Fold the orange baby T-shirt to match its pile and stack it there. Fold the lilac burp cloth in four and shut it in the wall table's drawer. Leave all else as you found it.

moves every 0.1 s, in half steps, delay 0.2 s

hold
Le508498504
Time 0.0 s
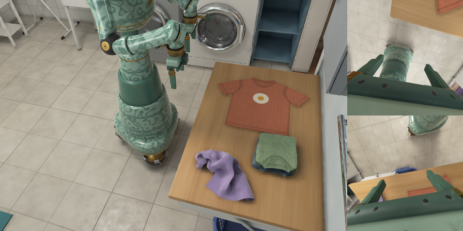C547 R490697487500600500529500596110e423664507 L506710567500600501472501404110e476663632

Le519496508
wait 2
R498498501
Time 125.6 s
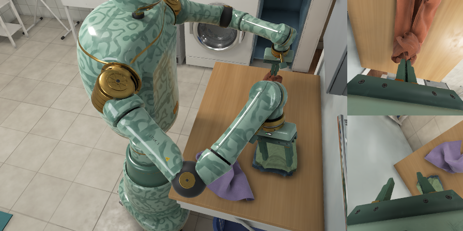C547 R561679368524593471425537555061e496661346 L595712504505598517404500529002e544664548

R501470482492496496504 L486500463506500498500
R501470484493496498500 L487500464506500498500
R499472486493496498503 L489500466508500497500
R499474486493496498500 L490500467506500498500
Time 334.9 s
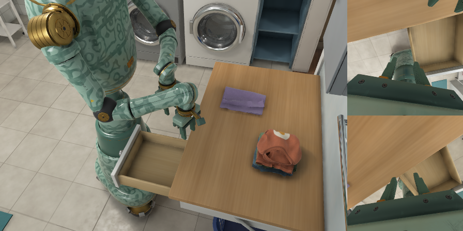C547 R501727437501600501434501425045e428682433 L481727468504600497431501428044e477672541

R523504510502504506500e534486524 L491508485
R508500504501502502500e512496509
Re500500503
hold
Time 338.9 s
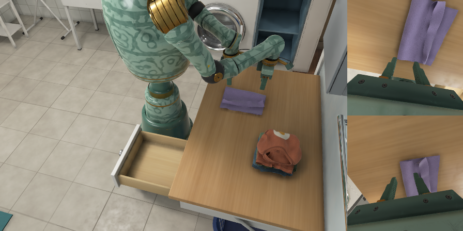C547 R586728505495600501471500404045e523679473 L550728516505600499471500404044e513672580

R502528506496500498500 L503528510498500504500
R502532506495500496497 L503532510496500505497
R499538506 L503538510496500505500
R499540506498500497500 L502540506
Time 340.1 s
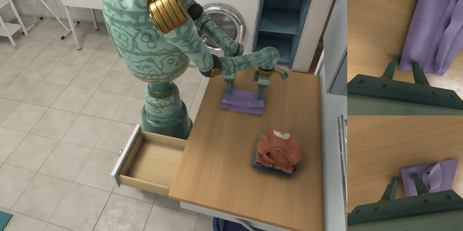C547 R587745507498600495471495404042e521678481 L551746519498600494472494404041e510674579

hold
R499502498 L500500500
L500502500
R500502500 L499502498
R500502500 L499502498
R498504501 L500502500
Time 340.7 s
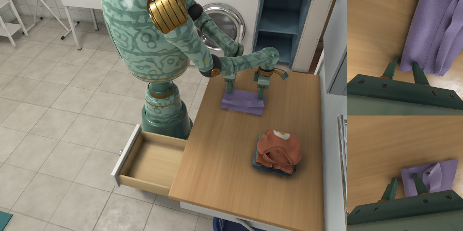C547 R587745507498600495471495404042e521678481 L551746520498600494472494404041e510674579

L500504500
hold
hold
R499502498500500500495 L500502500500500500495
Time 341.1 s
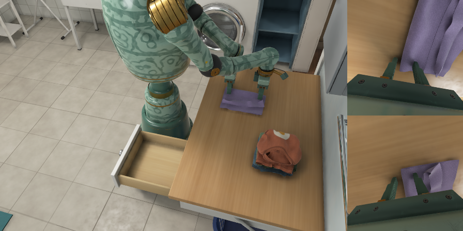C547 R587746507498600495471495404042e521678481 L551747519498600494472494404041e510674579

R498502497 L498500497
R498502494500500500491 L498502497500500500495
R498502494 L498502494
R498504494498500501495 L498502494500500500492
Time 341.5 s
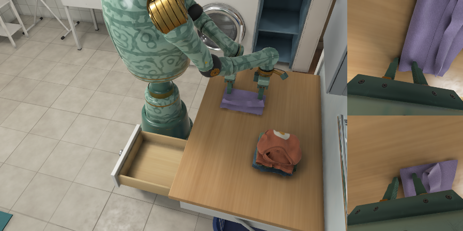C547 R586746507499600495471495404031e521678481 L551747519498600494472493404031e510674578

R497502492 L497502492
R497502492497500500492 L498502494498500501496
R497504492497500500500 L498502494
R497504492497500502495 L496502495497500500495
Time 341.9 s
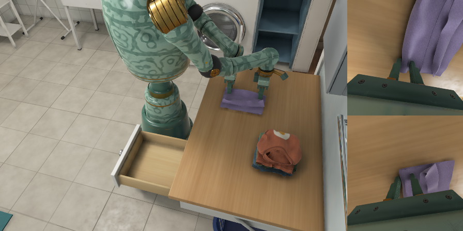C547 R586746506498600494471493404019e521679481 L551746518498600493472493404019e510674578

R497502492497500502500 L497502492497500500500
R497502492497500502493 L498502494497500502494
R497502492 L497500492497500502500
R495504491496500501494 L497500492496500501493
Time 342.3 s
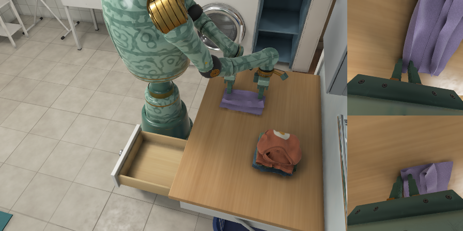C547 R586746505498600491471491405013e521679480 L550746517497600491472491405014e510674577

R497502492496500501500 L497502492
R495504494497500502500 L498502497497500500494
R496504495495500504500 L498502497496500501494
L499504498497500502494
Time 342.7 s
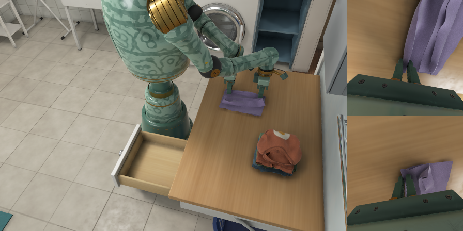C547 R586745503497599489472489405007e521679480 L550746515497599488472488405012e510674578

L499502498498500501500
R499502498498500501500
L497502500
R497504500500500500500
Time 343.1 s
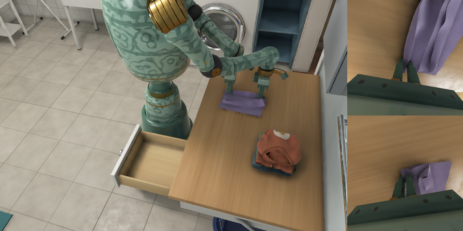C547 R586745503496599487472486405007e522678480 L550746515496599487472486405012e510674578

hold
hold
hold
R496494495507502499500 L498490497506502498500
R495484494512504499500 L498478494512504496500
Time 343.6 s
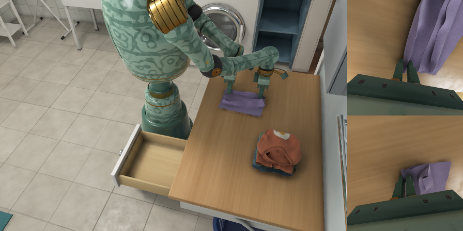C547 R586745503496599487472486405007e522678480 L550746515496599487472486405012e510675578

R496478488516506498500 L497472492515506493500
R496472488516506498495 L495466491515508493500
R496466488513506497500 L497462492511506494500
R496462485509506498500 L497458490506506495490
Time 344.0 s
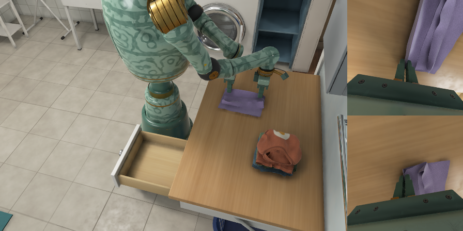C547 R585742501497600496469495405003e518681476 L550742514500600495469495405006e511673576

R494456479506506501500 L495454486504506495500
R493450478501506502500 L493450485502504496500
R493446478500504503500 L492450486499504496500
R492444483500506503500 L494448489498506497500
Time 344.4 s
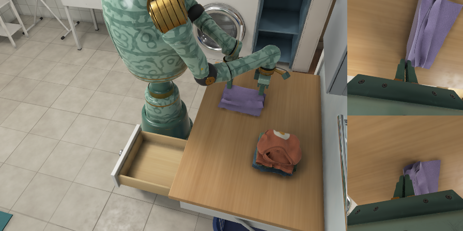C547 R584733498498600502465501406003e516683471 L549733512504600499464500407005e512672575

R494446492501510502500e514496466 L496448498499510496500
R496450498500512500500e515494471 L498450504500512497500
R497452500499514498500 L500454510500514497500
R496456501500514497500 L501458514500514497500
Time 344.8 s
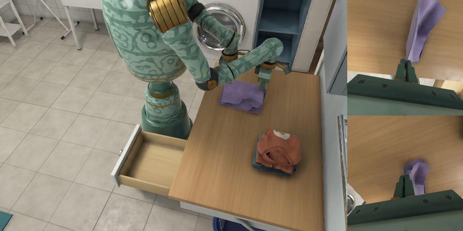C547 R582722495497600502459501409003e519682464 L548722510507600497459500409005e514671577

R494460502500512497500 L502462519500512497500
R494464499499512498500 L503466518500512500500
R496468501499512498500 L503470518500510500500
R496474501500510500500 L503474518502508499500
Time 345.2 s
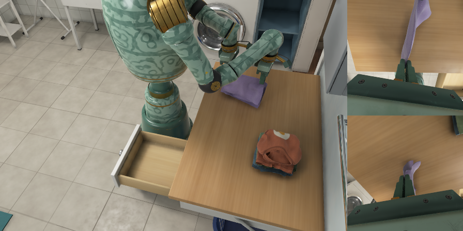C547 R581713495500600502451501413003e521681460 L548713513509600496451501413004e516669581

R497484500 L501484512502506499500
R500494500500502500500
R500498500
hold
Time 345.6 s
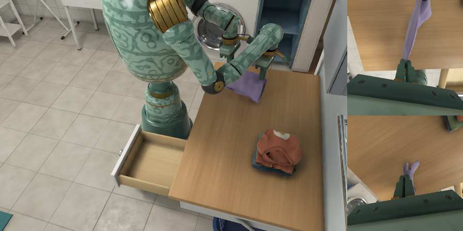C547 R580709496500600502447501416003e522680458 L549709516509599496446501416004e518668584

hold
hold
hold
hold
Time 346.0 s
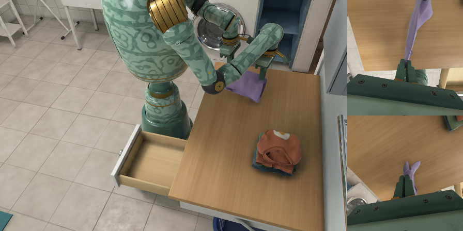C547 R580709496500600502446501416003e522680458 L549709516509600496446502416004e518668584

hold
hold
hold
hold
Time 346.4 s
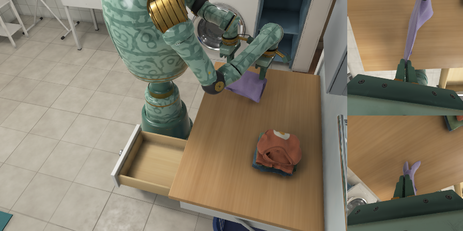C547 R580709496500600502446501416003e522680458 L549709516509600496446502416004e518668584

hold
hold
hold
hold
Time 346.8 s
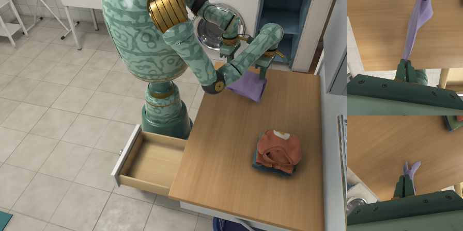C547 R580709496500600502446501416003e522680458 L549709516509600496446501416004e518668584

hold
hold
hold
hold
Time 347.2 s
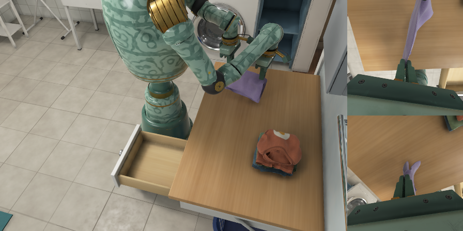C547 R580709496500600502446501416003e522680458 L549709516509600496446501416004e518668584

hold
hold
hold
hold
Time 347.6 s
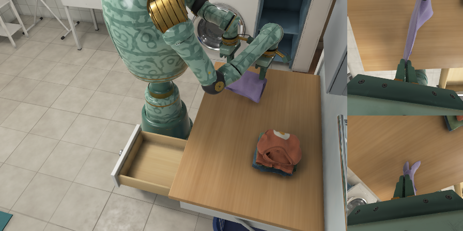C547 R580709496500600502446501416003e522680458 L549709516509600496446501416004e518668584

hold
hold
hold
hold
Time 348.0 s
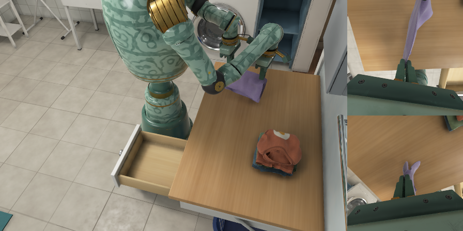C547 R580709496500600502446501416003e522680458 L549709516509600496446502416004e518668584

hold
hold
hold
hold
hold
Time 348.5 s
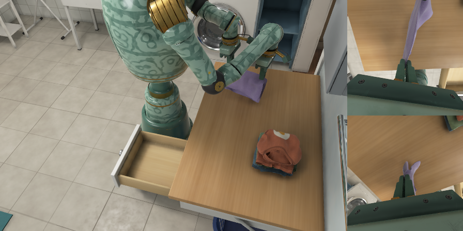C547 R580709496500600502446501416003e522680458 L549709516509600496446502416004e518668584

hold
Re504498492
Re512492476
Re519486462
Re522482457
Re522478457
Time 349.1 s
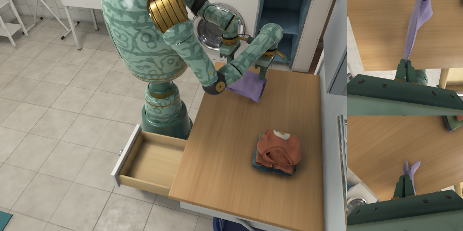C547 R580709496500600501446501416003e525679454 L549709516509600496446501416004e518668584

Re522478460
R495498504502506499500e513484475 L499498511500504500500
R492496509502510499500e505494491 L500498520500510500500
R490494513502514499500e501500502 L501496527500514500500
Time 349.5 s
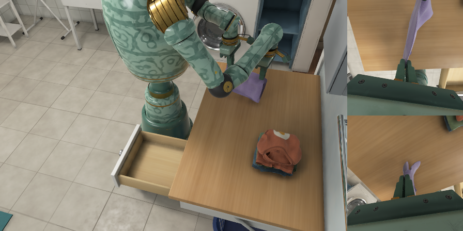C547 R580709496500600501446501416003e529674447 L549709516509600496446501416004e518668584

R491496515500516500500 L500496530502516499500
R489496516499516498500 L502496532502518499500
R488494517500518497500 L504496535502518499500
R485494519502522499500 L504496538500520497500
